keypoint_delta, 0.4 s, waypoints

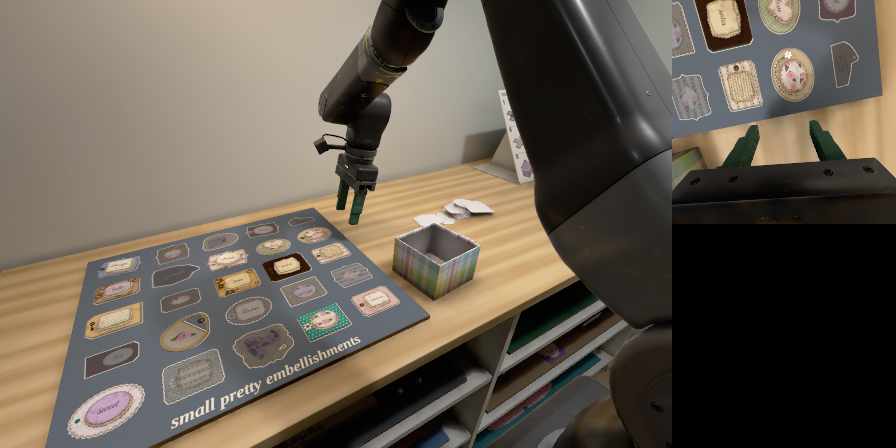R 21 338 657, -19 98 -6, -36 -1 93, 65. Base. Camera 403, -1 49 87, 100 1 0

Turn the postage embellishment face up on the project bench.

R670499554451488490463487494 B500500500
